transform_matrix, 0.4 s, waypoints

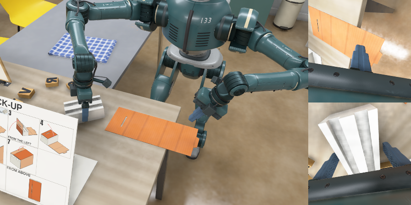R 550 -276 840, 12 -12 -98, 74 67 1, 100. L 457 132 877, 12 -49 -86, -5 86 -50, 0. Base. Camera 1084 205 1562, -66 -24 -71, -37 93 4
right matrix: -0.657 0.744 0.123 0.550 0.734 0.668 -0.124 -0.276 -0.174 0.008 -0.985 0.840; gripper: 0.100
left matrix: -0.991 -0.051 0.121 0.457 -0.105 0.864 -0.493 0.132 -0.079 -0.501 -0.862 0.877; gripper: 0.000
base: 0.000 0.000 0.000

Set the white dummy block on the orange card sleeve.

right matrix: -0.656 0.744 0.124 0.549 0.734 0.668 -0.125 -0.276 -0.176 0.010 -0.984 0.841; gripper: 0.060
left matrix: -0.992 -0.040 0.116 0.457 -0.093 0.863 -0.496 0.132 -0.080 -0.503 -0.860 0.876
